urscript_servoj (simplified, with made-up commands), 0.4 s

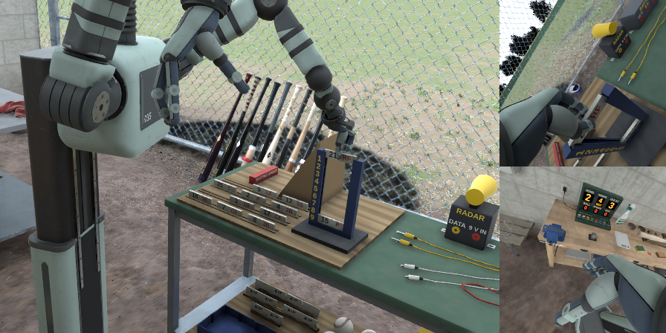R joints 170 -14 -36 99 15 -68 101, 398 -425 601, 48 -6 -88, -70 -63 -33, 81, tips 13 -10 103, 18 89 104, 3 90 105, -11 90 102. L joints 131 15 4 99 39 -4 36, 531 385 271, -3 -2 -100, -50 -87 3, 4, tips 12 -30 104, 17 -47 105, 4 -45 105, -10 -44 102. Torso joints 821. Base. Camera 599 -1021 766, -22 90 -37, 96 26 7
right: servoj([2.9683, -0.2392, -0.6245, 1.7268, 0.2591, -1.1844, 1.7633])
right: rq_move(0)
right: set_thumb([0.013, -0.010, 0.103])
right: set_index([0.018, 0.089, 0.104])
right: set_middle([0.003, 0.090, 0.105])
right: set_ring([-0.011, 0.090, 0.102])
left: servoj([2.2843, 0.2595, 0.0642, 1.7259, 0.6747, -0.0612, 0.6253])
left: rq_move(244)
left: set_thumb([0.012, -0.030, 0.104])
left: set_index([0.017, -0.047, 0.105])
left: set_middle([0.004, -0.045, 0.105])
left: set_ring([-0.010, -0.044, 0.102])
set_torso([0.821])
set_base([0.000, 0.000, 0.0000])

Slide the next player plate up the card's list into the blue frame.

right: servoj([2.9664, -0.2382, -0.6243, 1.7248, 0.2593, -1.1847, 1.7638])
left: servoj([2.2150, 0.2443, 0.0659, 1.6808, 0.6746, -0.0638, 0.6284])
left: rq_move(255)
left: set_thumb([0.014, -0.056, 0.093])
left: set_index([0.016, -0.032, 0.098])
left: set_middle([0.004, -0.036, 0.100])
left: set_ring([-0.010, -0.041, 0.100])
set_base([0.000, 0.000, -0.0002])
